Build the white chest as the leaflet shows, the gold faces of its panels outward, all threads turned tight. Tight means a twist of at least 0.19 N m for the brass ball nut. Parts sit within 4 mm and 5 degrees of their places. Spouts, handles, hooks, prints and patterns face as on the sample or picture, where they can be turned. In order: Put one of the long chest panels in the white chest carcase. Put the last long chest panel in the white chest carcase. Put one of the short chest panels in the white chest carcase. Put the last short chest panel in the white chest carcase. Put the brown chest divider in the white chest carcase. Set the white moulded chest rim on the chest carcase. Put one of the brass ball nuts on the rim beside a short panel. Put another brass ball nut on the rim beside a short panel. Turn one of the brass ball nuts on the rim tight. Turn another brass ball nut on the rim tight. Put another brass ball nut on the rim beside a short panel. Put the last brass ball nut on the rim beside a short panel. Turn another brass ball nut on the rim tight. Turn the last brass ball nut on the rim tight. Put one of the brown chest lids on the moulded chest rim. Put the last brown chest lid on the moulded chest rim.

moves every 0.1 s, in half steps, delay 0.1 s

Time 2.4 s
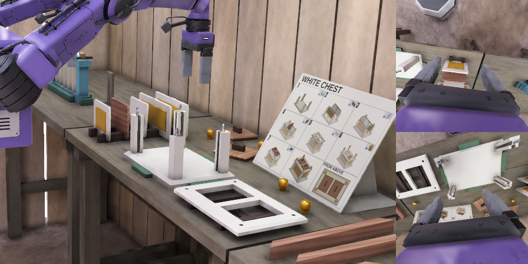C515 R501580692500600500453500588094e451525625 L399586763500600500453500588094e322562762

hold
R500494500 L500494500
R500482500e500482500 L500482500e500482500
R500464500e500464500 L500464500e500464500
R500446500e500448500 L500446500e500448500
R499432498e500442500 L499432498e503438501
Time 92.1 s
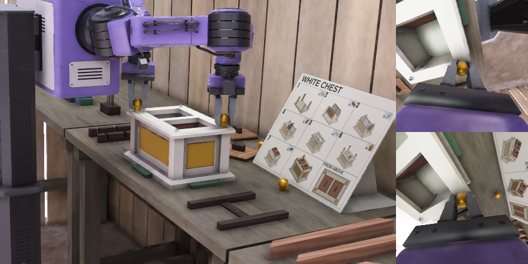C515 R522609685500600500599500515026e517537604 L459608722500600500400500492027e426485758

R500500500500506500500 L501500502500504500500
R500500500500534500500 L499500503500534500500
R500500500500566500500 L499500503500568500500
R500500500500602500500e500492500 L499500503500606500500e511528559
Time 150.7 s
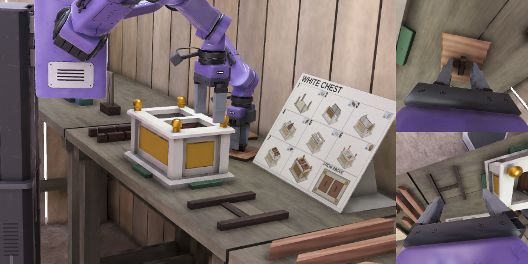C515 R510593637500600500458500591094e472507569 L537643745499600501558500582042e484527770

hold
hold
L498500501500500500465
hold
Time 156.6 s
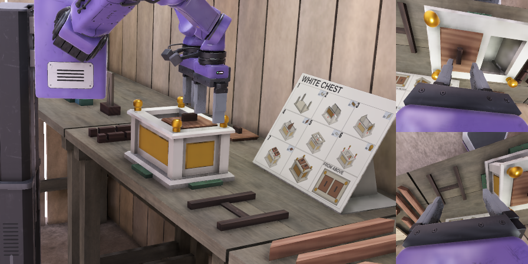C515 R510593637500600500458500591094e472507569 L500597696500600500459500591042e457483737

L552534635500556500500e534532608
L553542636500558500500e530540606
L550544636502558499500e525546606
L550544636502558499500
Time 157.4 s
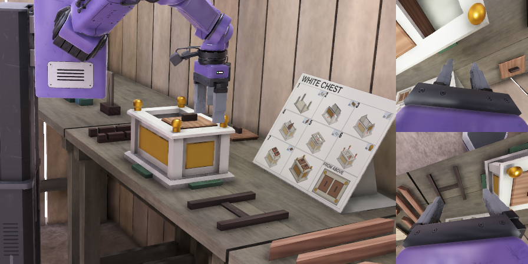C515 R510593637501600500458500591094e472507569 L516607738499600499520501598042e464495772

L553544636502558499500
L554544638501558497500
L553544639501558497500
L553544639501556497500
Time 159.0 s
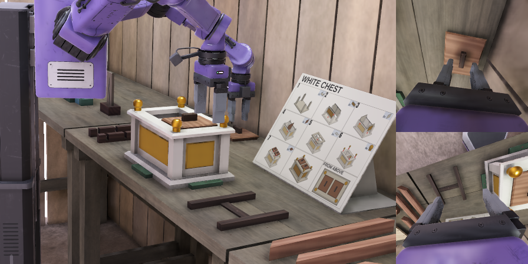C515 R510593637501600500458500591094e472507569 L539634800500600500590500544042e468535795

L503516501
L503532501
L501548502
L500552500
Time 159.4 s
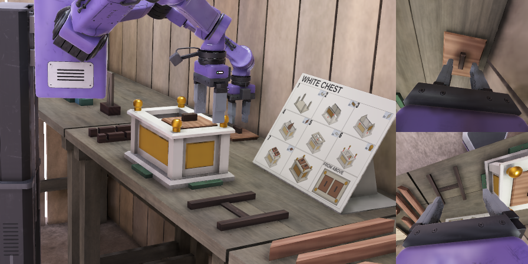C515 R510593637500600500458500591094e472507570 L539637801500600500590500544042e469536795

L500542500
L500528500
L500514500
hold
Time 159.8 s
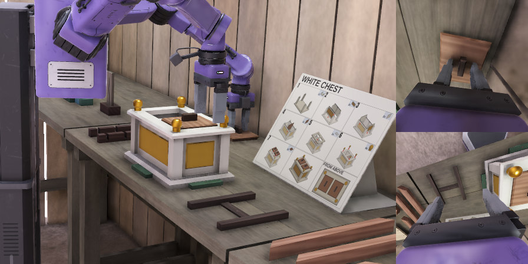C515 R510593638500600500458500591094e472507569 L539643801500600500590500544042e471540793

hold
L500500500500498500465
hold
hold
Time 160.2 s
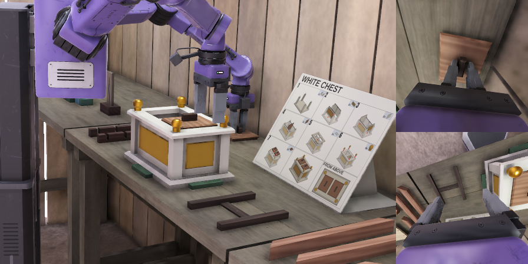C515 R510593638500600500458500591094e472507569 L539644801500600500590500544013e471541793

hold
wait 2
L499474498
L498446497502502499500
L491410489502506499500e465442524
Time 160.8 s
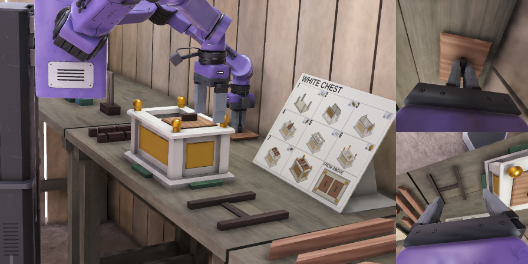C515 R510593638500600500458500591094e472507569 L539642801500600500589500545013e471541793

L484386477500512500500
L470378459500522500500
L460380442498530501500
L447396425501540502500
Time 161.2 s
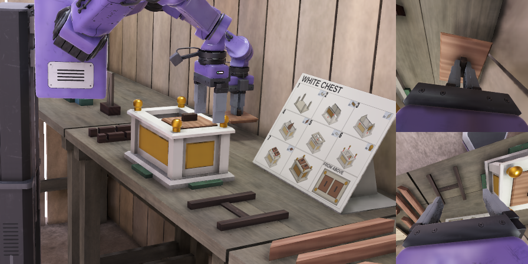C515 R510593638500600500458500591094e472507570 L537625797501600500593499538013e465530797

L439408413499546503500
L433420403501552502500
L428426399499554503500e447464516
L426430395501556502500
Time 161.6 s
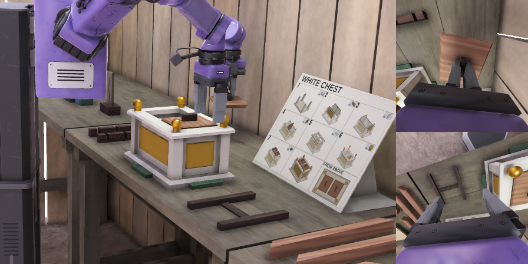C515 R510593638500600500458500591094e472507570 L528611783501600501599499514013e455520800

L426432395499556503500
L428434394500556500500
L428434394498556501500
L428434394499556503500
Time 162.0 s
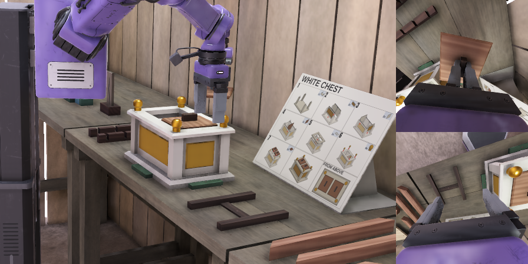C515 R510593638500600500458500591094e472507569 L516600766501600501599499483013e448514802

L427432397499556503500e481472493
L427432397501554502500e487472490
L426432395500554500500
L426434395500556500500
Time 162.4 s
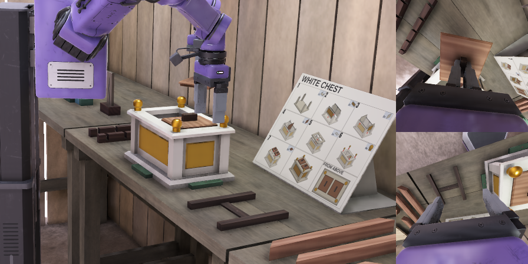C515 R510593638500600500458500591094e472507570 L505589749501600501589500454013e444510801

L426434395499556503500
L425440393499556503500
L424454392499558503500
L429492396498554501500
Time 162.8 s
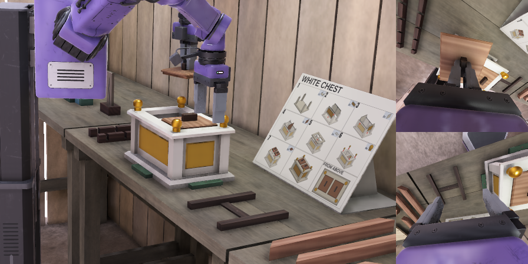C515 R510593638500600500458500591094e472507570 L494579732501600501571500430013e443503797

L436536408498550501500
L454582432498536501500e569506463
L470610459498522501500e574522468
L486618481e571532475
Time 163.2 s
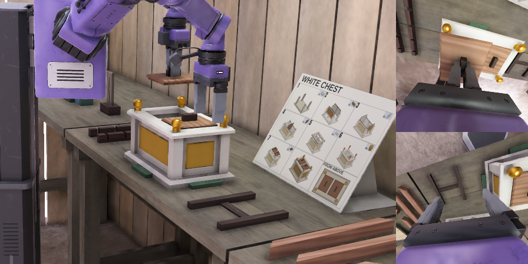C515 R510593637501600500458500591094e472507570 L484585719501600501551500414013e450499790

L493608493498504501500e563534480
L496576498
L496544498
hold
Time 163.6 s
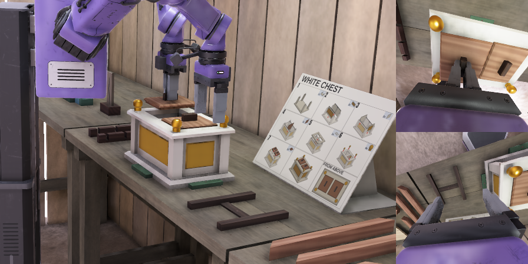C515 R510593638500600500458500591094e472507570 L483601717500600500549500413013e460504786

L499506498
L500502500
hold
hold
hold
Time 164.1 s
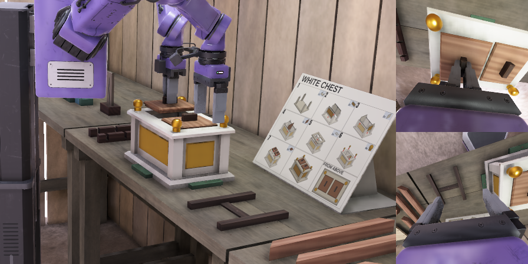C515 R510593638500600500458500591094e472507570 L483602717500600500549500413013e462505786

L498508501
L498518501
L498524501
L498524501
L500522500
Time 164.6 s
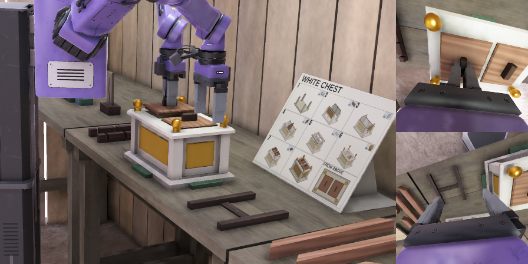C515 R510593637500600500458500591094e472507570 L483605717500600500549500413013e463505785

L500518500
L500512500
hold
hold
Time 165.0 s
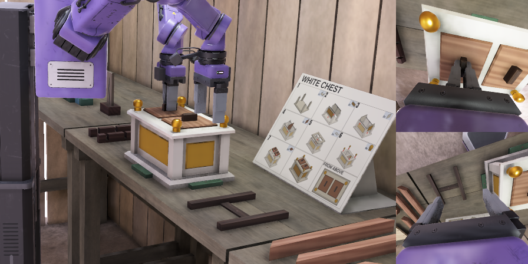C515 R510593637500600500458500591094e472507570 L483608717500600500549500413013e465507785

hold
L500502500500500500539
hold
hold
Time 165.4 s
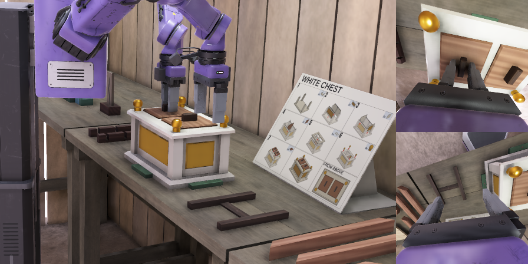C515 R510593637500600500458500591094e472507570 L483608717500600500549500413046e465507785

hold
L498486501
L498462501
L501438516500498500540
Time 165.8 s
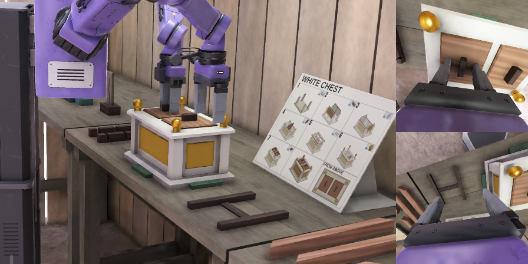C515 R510593637500600500458500591094e472507570 L483607717500600500549500413052e465507785

L501422544500494500540e421488555
L503428578500488500530e398508582
L502448611500482500500e382534598
L503470632500478500500e376560600
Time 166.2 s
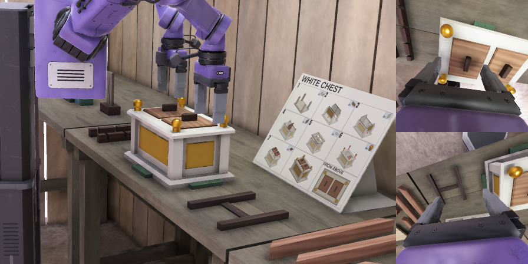C515 R510593637500600500458500591094e472507569 L484596725500600500552500415094e454505792

L502482642501476502500e371584596
L502488642501476502500e371618588
L501488640503478501500e379656574
L500490638503478501500e392684554
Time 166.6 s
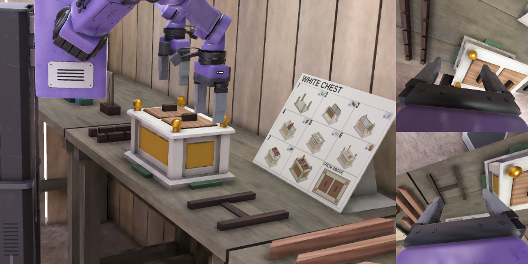C515 R510593638500600500458500591094e472507569 L484592747500600499563499422094e433517808

L501492640503478501500e404682531
L501498635503478501500e415650507
L502506621503480501500e438606494
L500512592504484502500e455568492
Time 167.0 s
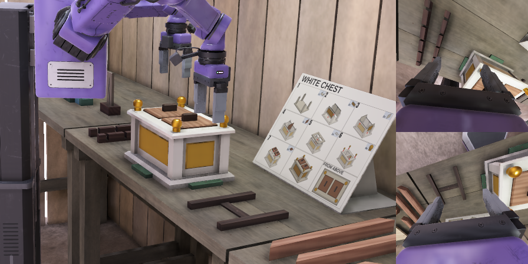C515 R510593638500600500458500591094e472507569 L484591768501600499571498430094e416546815

L498514555
L500512526503494501500
hold
hold
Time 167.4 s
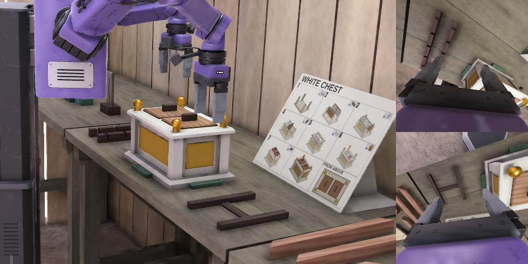C515 R510593638500600500458500591094e472507569 L484593777500600500575500434094e411555814

hold
L500500500
hold
hold
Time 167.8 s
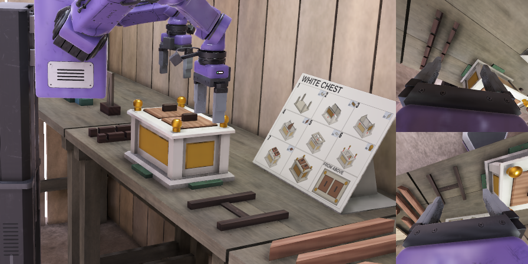C515 R510593638500600500458500591094e472507570 L484593778500600500575500434094e410555814

hold
hold
hold
hold
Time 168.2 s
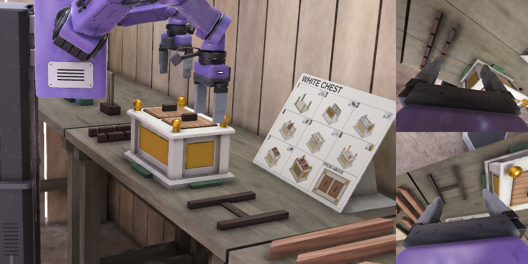C515 R510593638500600500458500591094e472507570 L484593777500600500575500434094e410555814

done
